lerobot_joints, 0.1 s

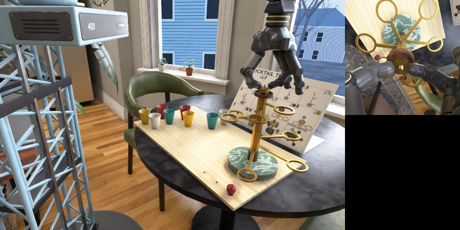R joints -64 88 -83 115 -88 -83 114, 657 133 308, 0 0 -100, 97 25 0, 21, tips 0 -25 159, 30 95 176, 0 19 161, -30 95 176. Torso joints 742. Base. Camera 452 -563 513, -11 91 -41, 99 12 -1
{"j1.pos": -64.0, "j2.pos": 87.5, "j3.pos": -83.3, "j4.pos": 115.1, "j5.pos": -88.1, "j6.pos": -83.5, "j7.pos": 114.3, "grip.pos": 14, "thumb_x.pos": 0.0, "thumb_y.pos": -25.4, "thumb_z.pos": 158.8, "index_x.pos": 30.3, "index_y.pos": 95.3, "index_z.pos": 175.9, "middle_x.pos": 0.0, "middle_y.pos": 18.6, "middle_z.pos": 161.2, "ring_x.pos": -30.3, "ring_y.pos": 94.5, "ring_z.pos": 176.2, "t1.pos": 741.8, "forward.pos": 0.0, "left.pos": 0.0, "turn_left.pos": 0.0}

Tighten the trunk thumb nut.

{"j1.pos": -63.7, "j2.pos": 87.2, "j3.pos": -83.4, "j4.pos": 115.1, "j5.pos": -88.4, "j6.pos": -83.4, "j7.pos": 135.0, "grip.pos": 4, "thumb_x.pos": 0.0, "thumb_y.pos": -9.9, "thumb_z.pos": 150.1, "index_x.pos": 30.3, "index_y.pos": 96.0, "index_z.pos": 175.9, "middle_x.pos": 0.0, "middle_y.pos": -8.9, "middle_z.pos": 144.5, "ring_x.pos": -30.3, "ring_y.pos": 94.4, "ring_z.pos": 176.7, "t1.pos": 738.0, "forward.pos": -0.1, "left.pos": -0.1, "turn_left.pos": 0.0}
